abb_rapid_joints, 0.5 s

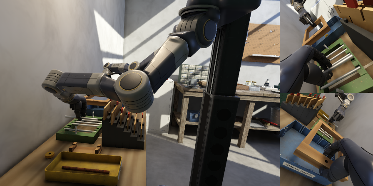R joints 10 59 44 34 5 -112 -118, 557 -262 120, 0 22 -98, -2 98 22, 25, tips 16 26 124, 24 66 126, 7 66 125, -10 43 56, -22 42 51. L joints 37 53 -67 58 95 -76 -82, 534 129 96, 0 -18 -98, -3 98 -18, 5, tips 16 -35 124, 24 -55 126, 7 -56 125, -10 -42 57, -22 -42 51. Torso joints 655. Base. Camera 209 765 369, 9 -97 -21, -99 -10 7
T_ROB_R: MoveAbsJ [10.3,59.0,44.4,34.1,5.5,-112.0,-117.9], vmax, fine, tool0;
T_ROB_R: g_MoveTo 24.9;
T_ROB_R: Set_thumb [15.6,26.1,124.0];
T_ROB_R: Set_index [24.0,65.9,125.6];
T_ROB_R: Set_middle [7.0,66.1,125.3];
T_ROB_R: Set_ring [-9.9,42.8,55.6];
T_ROB_R: Set_little [-22.1,42.0,50.6];
T_ROB_L: MoveAbsJ [37.3,52.6,-67.4,57.5,94.6,-76.0,-82.2], vmax, fine, tool0;
T_ROB_L: g_MoveTo 5.1;
T_ROB_L: Set_thumb [15.6,-35.3,124.0];
T_ROB_L: Set_index [23.8,-55.3,125.7];
T_ROB_L: Set_middle [6.8,-55.6,125.3];
T_ROB_L: Set_ring [-9.6,-41.9,56.6];
T_ROB_L: Set_little [-21.9,-41.8,51.5];
Set_torso [655.1];
Set_base [0.0,0.0,0.0];

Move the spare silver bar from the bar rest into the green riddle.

T_ROB_R: MoveAbsJ [10.5,59.1,44.5,34.0,5.6,-112.2,-117.9], vmax, fine, tool0;
T_ROB_R: g_MoveTo 9.8;
T_ROB_R: Set_thumb [18.5,50.2,116.8];
T_ROB_R: Set_index [21.3,51.5,120.5];
T_ROB_R: Set_middle [5.9,51.7,118.7];
T_ROB_R: Set_ring [-10.1,42.2,56.0];
T_ROB_R: Set_little [-21.8,42.0,50.6];
T_ROB_L: MoveAbsJ [33.3,50.2,-67.8,52.1,95.9,-71.9,-86.8], vmax, fine, tool0;
T_ROB_L: g_MoveTo 0.0;
T_ROB_L: Set_thumb [17.1,-49.4,118.7];
T_ROB_L: Set_index [22.4,-47.7,122.4];
T_ROB_L: Set_middle [5.6,-49.0,122.3];
T_ROB_L: Set_ring [-10.6,-42.9,55.6];
T_ROB_L: Set_little [-21.4,-41.2,51.9];
